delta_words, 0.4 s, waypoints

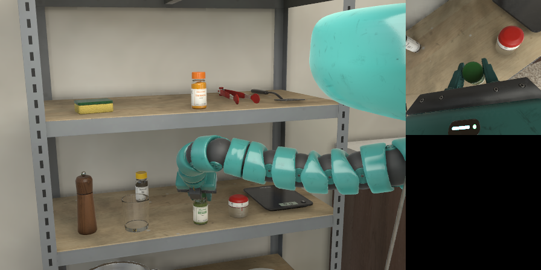R -11 448 1261, 12 69 71, 99 0 -16, 38. Camera 1328, 0 20 98, 100 1 0

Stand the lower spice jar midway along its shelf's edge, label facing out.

R right 1 down 3 cw 1 close 13
